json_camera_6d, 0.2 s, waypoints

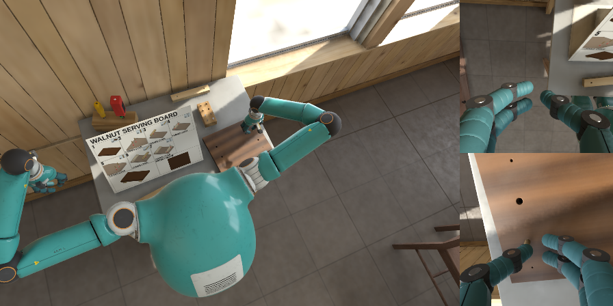R 102 -117 1477, -7 36 93, -92 34 -19, 10, tips 0 -13 144, 12 15 147, -12 14 147. L -591 109 1035, -10 37 93, 92 -32 22, 8, tips 0 13 146, 12 -12 147, -12 -12 147. Base. Camera 1359, 9 -38 -92
{"right": {"position": [0.102, -0.117, 1.477], "rotation": [0.386, 0.871, -0.305, -0.920, 0.339, -0.195], "gripper": 0.010, "thumb": [0.000, -0.013, 0.144], "index": [0.012, 0.015, 0.147], "middle": [-0.012, 0.014, 0.147]}, "left": {"position": [-0.591, 0.109, 1.035], "rotation": [-0.379, -0.873, 0.306, 0.920, -0.321, 0.223], "gripper": 0.008, "thumb": [0.000, 0.013, 0.146], "index": [0.012, -0.012, 0.147], "middle": [-0.012, -0.012, 0.147]}, "base": [0.000, 0.000, 0.000]}

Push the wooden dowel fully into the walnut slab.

{"right": {"position": [0.098, -0.112, 1.486], "rotation": [0.389, 0.867, -0.313, -0.916, 0.329, -0.227], "gripper": 0.016, "thumb": [0.000, -0.018, 0.148], "index": [0.012, 0.015, 0.147], "middle": [-0.012, 0.014, 0.146]}, "left": {"position": [-0.591, 0.107, 1.035], "rotation": [-0.379, -0.873, 0.307, 0.920, -0.320, 0.224], "gripper": 0.008, "thumb": [0.000, 0.013, 0.146], "index": [0.012, -0.012, 0.147], "middle": [-0.012, -0.012, 0.147]}, "base": [0.000, 0.000, 0.000]}
